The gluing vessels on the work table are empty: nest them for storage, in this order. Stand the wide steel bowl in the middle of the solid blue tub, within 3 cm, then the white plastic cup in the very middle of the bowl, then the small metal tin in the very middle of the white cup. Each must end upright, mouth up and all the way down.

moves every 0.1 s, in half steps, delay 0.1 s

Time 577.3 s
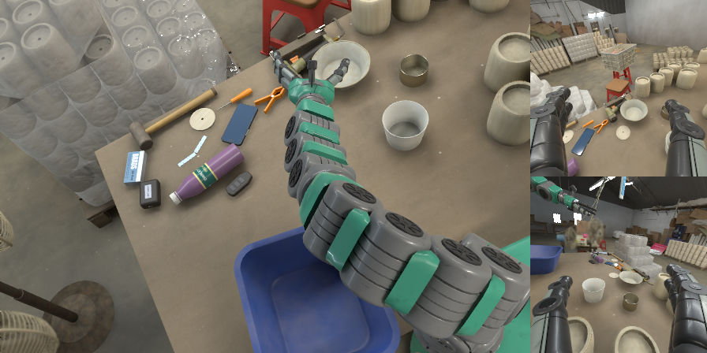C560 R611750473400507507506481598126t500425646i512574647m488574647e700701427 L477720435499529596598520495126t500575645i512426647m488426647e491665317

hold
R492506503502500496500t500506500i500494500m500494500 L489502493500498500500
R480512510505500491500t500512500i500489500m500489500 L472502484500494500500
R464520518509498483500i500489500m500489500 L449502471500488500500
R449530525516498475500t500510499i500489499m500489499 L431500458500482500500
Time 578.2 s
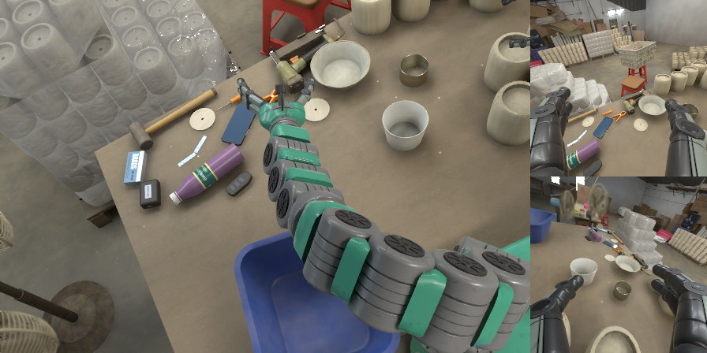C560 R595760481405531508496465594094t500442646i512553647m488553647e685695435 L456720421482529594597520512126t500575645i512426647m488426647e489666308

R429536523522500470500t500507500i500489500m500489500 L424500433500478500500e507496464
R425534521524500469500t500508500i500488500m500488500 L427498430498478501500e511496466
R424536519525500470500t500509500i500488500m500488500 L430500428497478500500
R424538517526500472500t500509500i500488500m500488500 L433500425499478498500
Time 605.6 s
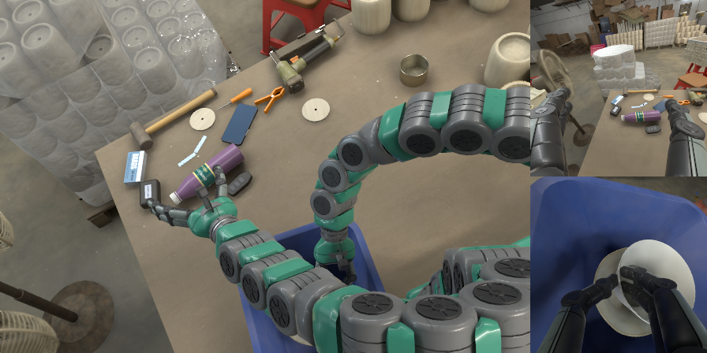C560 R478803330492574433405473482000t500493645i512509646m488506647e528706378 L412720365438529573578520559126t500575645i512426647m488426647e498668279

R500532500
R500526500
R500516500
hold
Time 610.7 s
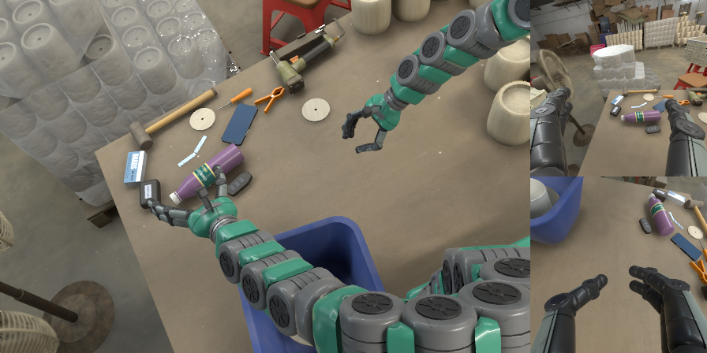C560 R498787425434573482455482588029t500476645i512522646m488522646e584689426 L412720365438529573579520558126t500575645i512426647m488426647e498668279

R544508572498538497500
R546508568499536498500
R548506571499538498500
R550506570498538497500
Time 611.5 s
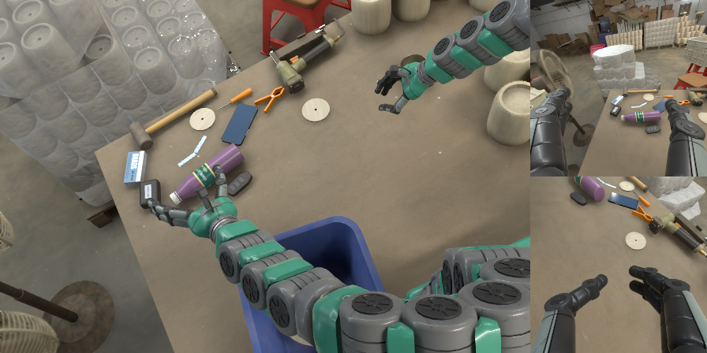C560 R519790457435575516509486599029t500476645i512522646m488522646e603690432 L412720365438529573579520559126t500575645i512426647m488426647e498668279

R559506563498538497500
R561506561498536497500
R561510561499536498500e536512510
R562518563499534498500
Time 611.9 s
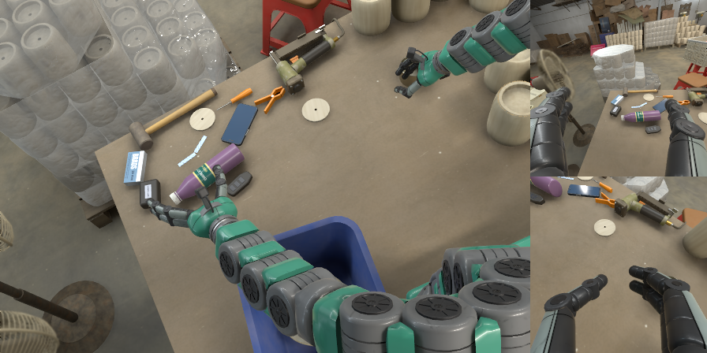C560 R533792471442575532536489593029t500476645i512522646m488522646e612691434 L412720365438529573579520559126t500575645i512426647m488426647e498668279

R560530567499532498500
R551542564499522498500
R539550559499510498500
R526546546502504499500
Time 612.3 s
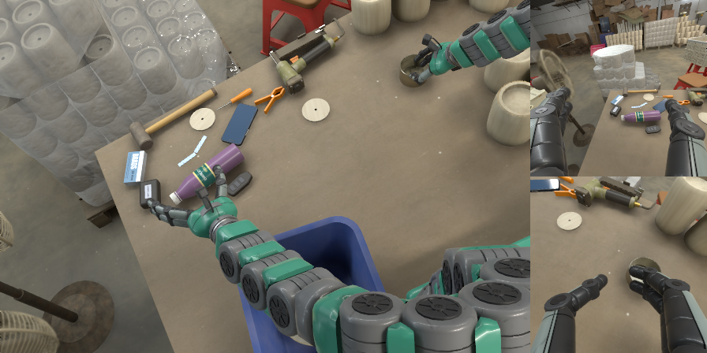C560 R545799485450576541553490584029t500476645i512522646m488522646e619698439 L412720365438529573579520559126t500575645i512426647m488426647e498668279

R515532529
R506516513
R501506504500500500500
hold
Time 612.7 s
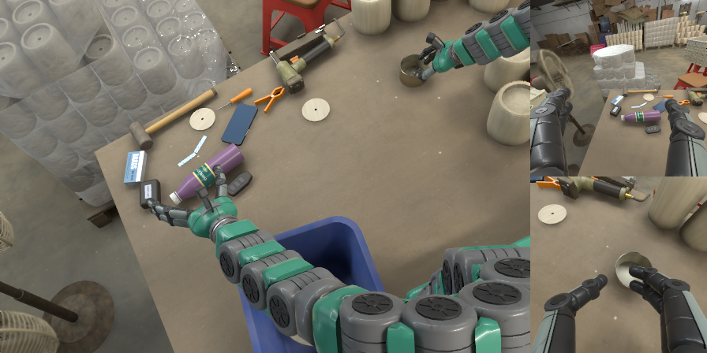C560 R548805491450576542554489584029t500476645i512522646m488522646e622705444 L412720365438529573578520559126t500575645i512426647m488426647e498668279

R499500498
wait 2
R494516505
R485534510t500505499i500496499m500496499
R480548513t500501500i500499500m500498500
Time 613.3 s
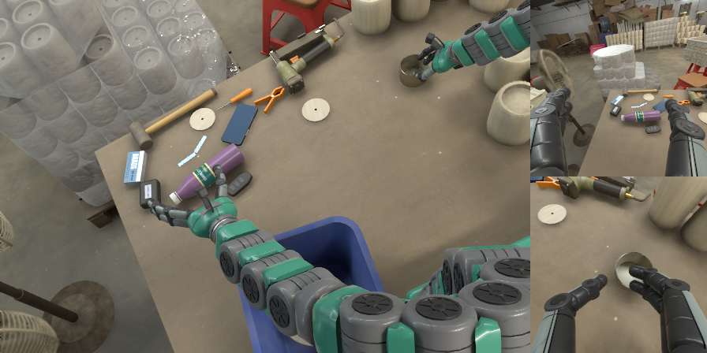C560 R547806491450576541554490584029t500476645i512522646m488522646e621707445 L412720365438529573578520559126t500575645i512426647m488426647e498668279

R480550516t500503499i500497499m500497499
R483544514t500510497i500492498m500492498
R485536510t500501500i500499500m500499500
R486530508t500506498i500496499m500496499
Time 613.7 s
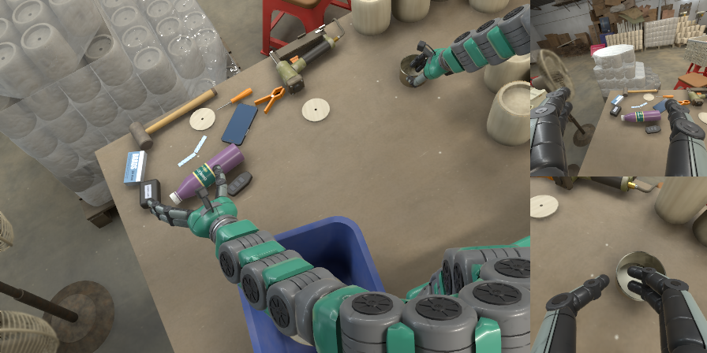C560 R543817494450576541554490584022t500480644i512519645m488519645e616716447 L412720365438529573578520559126t500575645i512426647m488426647e498668279

R489524509t500495503i500504502m500504502
R495514504t500496502
hold
hold
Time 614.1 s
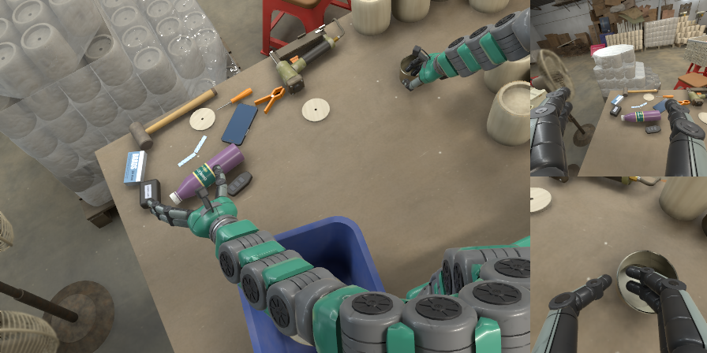C560 R541822495450576541554490584021t500481645i512519646m488519646e614722448 L412720365438529573578520559126t500575645i512426647m488426647e498668279

hold
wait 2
Rt500505500i500495500m500495500
hold
Rt500505500i500495500m500494500
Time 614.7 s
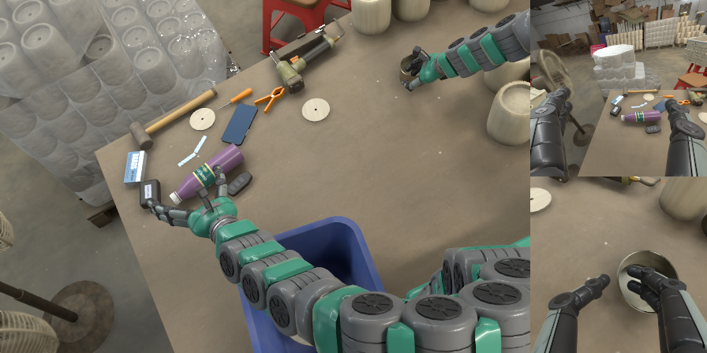C560 R541822495450576542554490584021t500481646i512518647m488518647e614722448 L412720365438529573578520559126t500575645i512426647m488426647e498668279

Rt500505500i500494500m500494500
Rt500505500i500495500m500494500
Rt500505500i500494500m500494500
Rt500505500i500494500m500494500
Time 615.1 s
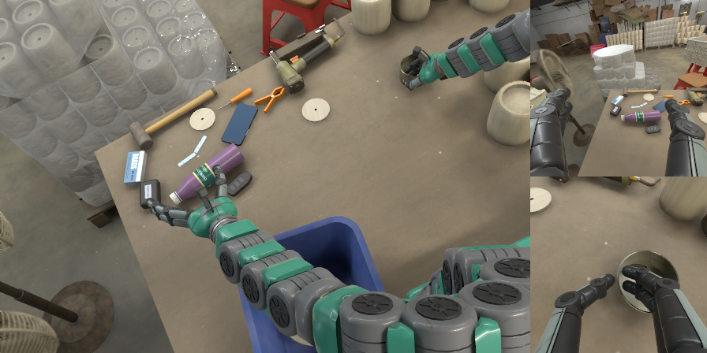C560 R541822495450576541554490584008t500487646i512512647m488512647e614722448 L412720365438529573578520559126t500575645i512426647m488426647e498668279

Rt500505500i500494500m500494500
Rt500501499i500498499m500499499
Rt500509495i500493496m500494496
Rt500517491i500487493m500487493
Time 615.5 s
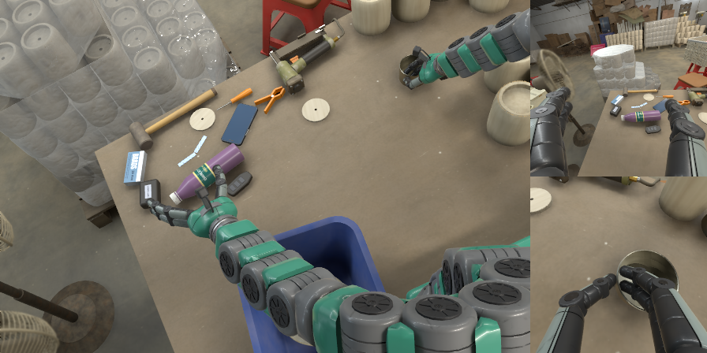C560 R541822495450576542554490584003t500489646i512509647m488508647e614722448 L412720365438529573578520559126t500575645i512426647m488426647e498668279

Rt500523487i500483491m500483491
R498488501t500521488
R498470501t500520489
R500450500m500483492
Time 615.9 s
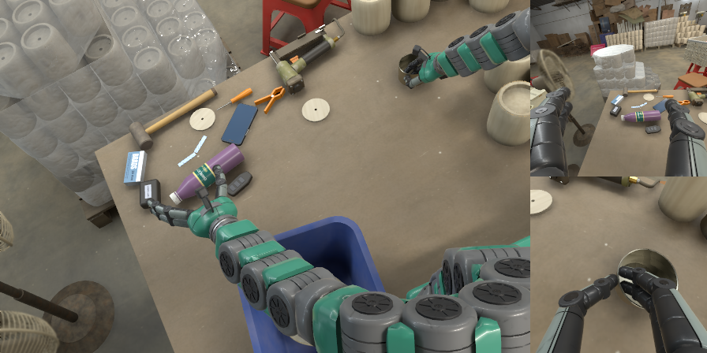C560 R541820495450576542554489584000t500492644i512508646m488507646e614721448 L412720365438529573578520559126t500575645i512426647m488426647e498668279

R500434500
R501434502
R502450503
R501470502
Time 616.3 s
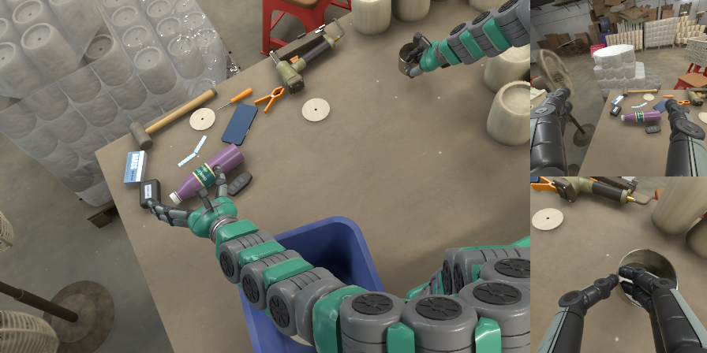C560 R541807495450576542554489584000t500492644i512508646m488507646e612708446 L412720364438529573578520559126t500575645i512426647m488426647e498668279

hold
hold
hold
hold
R486492488500496500500
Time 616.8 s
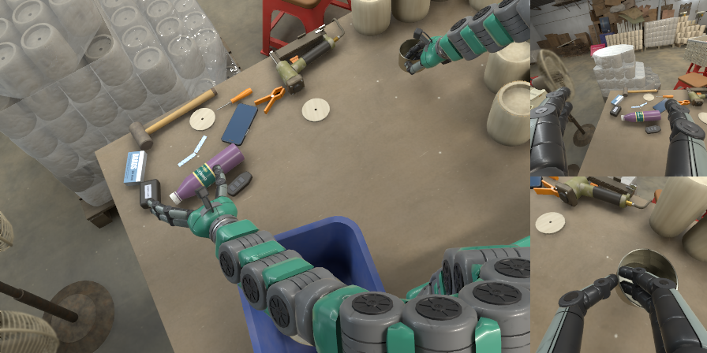C560 R541805495450576541554490584000t500492644i512508646m488507646e611703445 L412720365438529573578520559126t500575645i512426647m488426647e498668279

R469484474500490500500
R451474457500484500500
R440468443501480502500
R432466434501476502500
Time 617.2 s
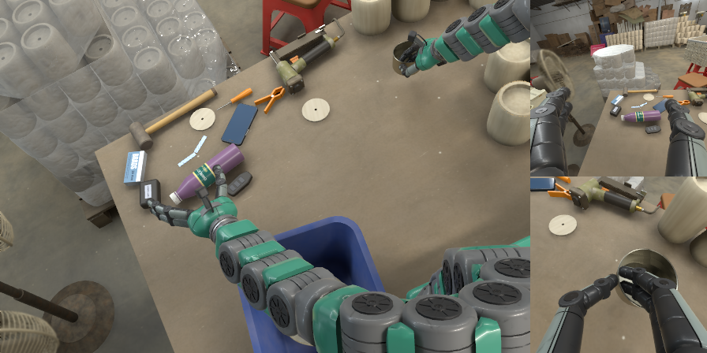C560 R535801490448576538548489587000t500492644i512508646m488507646e607700443 L412720365438529573578520559126t500575645i512426647m488426647e498668279

R433468431500474500500
R436468428500476500500
R436466425500476500500
R439464426500476500500
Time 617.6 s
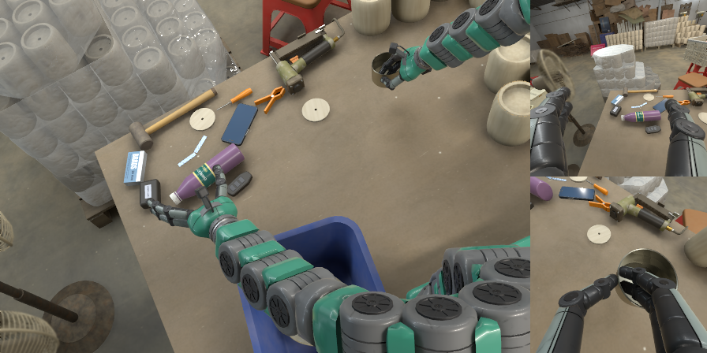C560 R520794475442576529532489594000t500492644i512508646m488507646e597693436 L412720365438529573578520559126t500575645i512426647m488426647e498668279

R442462426500474500500
R443462425500474503500
R445466421500474503500
R449470418500474500500
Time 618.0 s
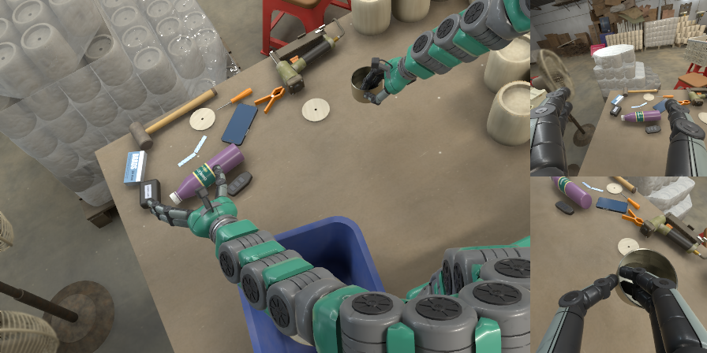C560 R507786458437576518514488598000t500492644i512508646m488507646e588686427 L412720365438529573578520559126t500575645i512426647m488426647e498668279

R450472414500474500500
R454478412498474501500
R455484411500474503500
R455490408500474503500
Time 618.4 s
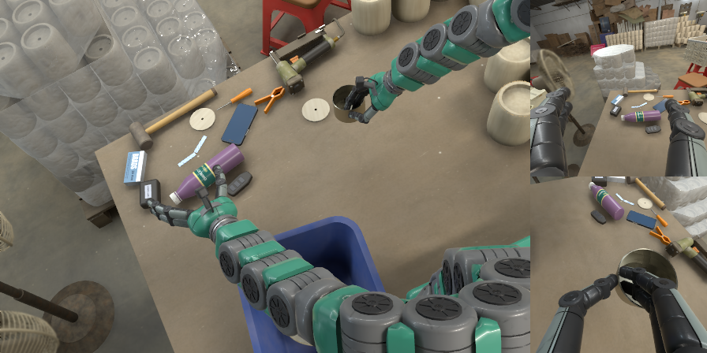C560 R496780439435576506495488599000t500492644i512508646m488507646e581681417 L412720365438529573578520559126t500575645i512426647m488426647e498668279

R459494405500472500500
R465498403500472500500
R467500404500472503500
R470500404500474503500
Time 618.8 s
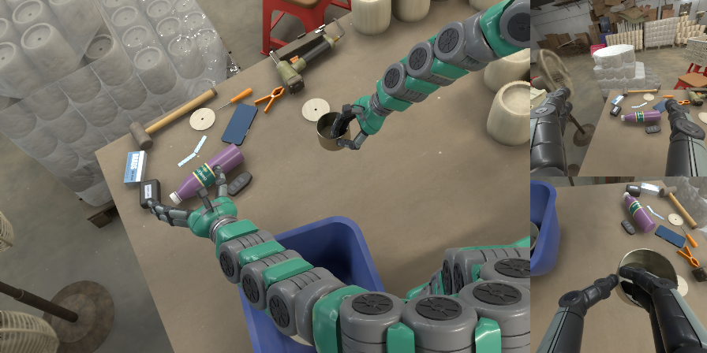C560 R487778418435576493476487596000t500492644i512508646m488507646e575680410 L412720365438529573578520559126t500575645i512426647m488426647e498668279

R472500403500474500500
R476500402500472500500
R481500401498472501500
R484500398498472501500
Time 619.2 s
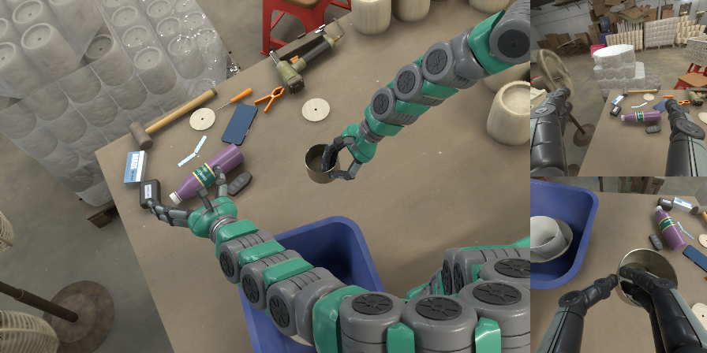C560 R481778396437575481457487589000t500492644i512508646m488507646e569680403 L412720365438529573578520559126t500575645i512426647m488426647e498668279

R488500397500472503500
R491500398500472503500
R495500400498474501500
R499500399500472500500
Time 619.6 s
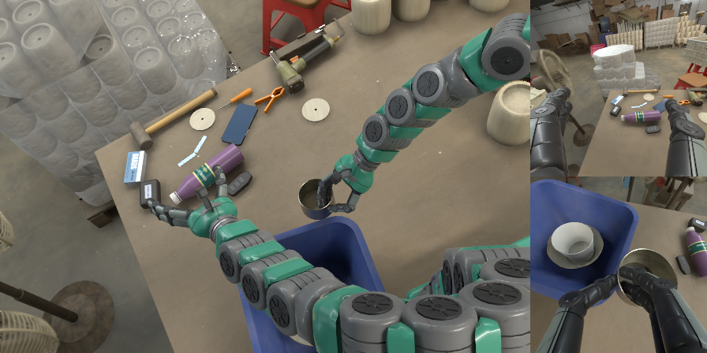C560 R479778373442575468439486578000t500492644i512508646m488507646e563681395 L412720365438529573578520559126t500575645i512426647m488426647e498668279

R501498400500472500500
R503498404498474501500
R506500411498476501500
R505500432498482501500
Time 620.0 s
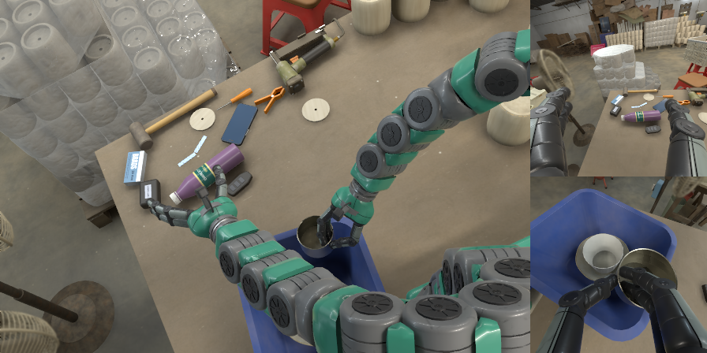C560 R479778351449575457425486565000t500492644i512508646m488507646e558681386 L412720365438529573578520559126t500575645i512426647m488426647e498668279

R504500456498488501500
R502500480
R501500494500498500500
hold
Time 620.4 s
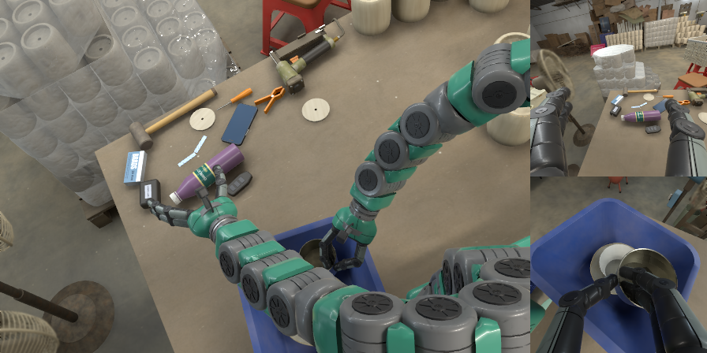C560 R480778340453574452419486557000t500492644i512508646m488507646e556681381 L412720365438529573578520559126t500575645i512426647m488426647e498668279

hold
hold
hold
R493504491496500495500
R485508481493500488500
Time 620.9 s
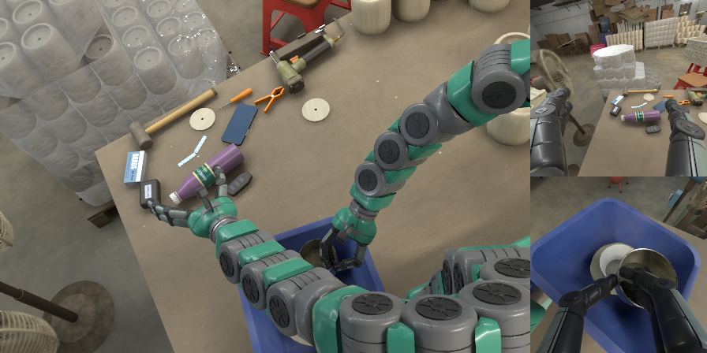C560 R480778340454574452419486557000t500492644i512508646m488507646e556681381 L412720365438529573578520559126t500575645i512426647m488426647e498668279

R479512473492502481500
R476514466490502477500
R476514463490502477500
R473514463490504477500
